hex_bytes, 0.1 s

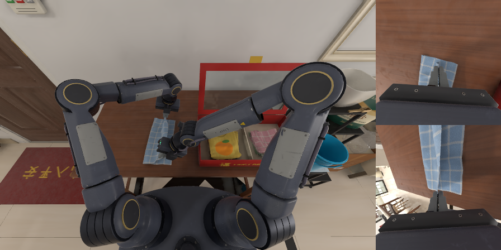R -114 582 250, -56 83 1, 83 56 0, 2. L -120 588 486, -24 97 7, 97 24 0, 2. Base. Head 0 54. Camera 649, 0 81 58, 100 0 0

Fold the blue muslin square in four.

7F483B8298408067F9FFF7F782082E82C810807FFF800800800800800
